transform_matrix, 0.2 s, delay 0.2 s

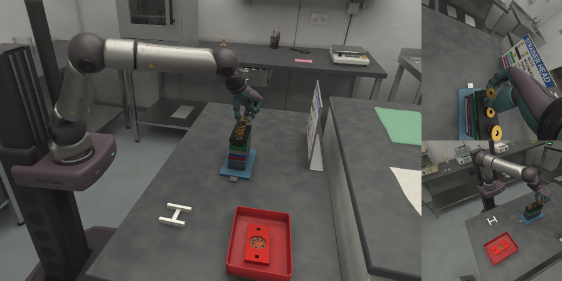R 639 95 152, -1 -1 -100, 66 75 -1, 20, tips 15 29 124, 24 64 126, 5 65 125, -10 43 56, -22 42 51. Base. Camera 647 -813 573, -11 87 -49, 99 13 1
matrix: -0.751 0.660 -0.009 0.639 0.660 0.751 -0.007 0.095 0.002 -0.011 -1.000 0.152; gripper: 0.020; thumb: 0.015 0.029 0.124; index: 0.024 0.064 0.126; middle: 0.005 0.065 0.125; ring: -0.010 0.043 0.056; little: -0.022 0.042 0.051
base: 0.000 0.000 0.000

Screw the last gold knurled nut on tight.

matrix: 0.061 0.998 -0.008 0.640 0.998 -0.061 -0.002 0.096 -0.003 -0.007 -1.000 0.151; gripper: 0.006; thumb: 0.018 0.046 0.119; index: 0.023 0.055 0.123; middle: 0.006 0.057 0.122; ring: -0.011 0.043 0.056; little: -0.021 0.041 0.051
